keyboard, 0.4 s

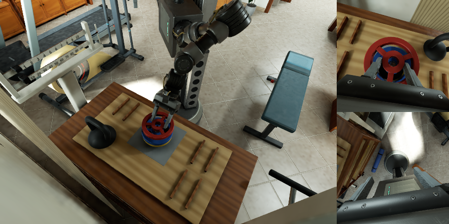R -176 465 1130, 0 100 0, -26 0 97, 110. L -16 707 481, -33 79 -52, -85 0 53, 60. Base. Camera 854, 3 79 61, 100 -4 0

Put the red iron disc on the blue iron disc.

L> a3 w5 x10
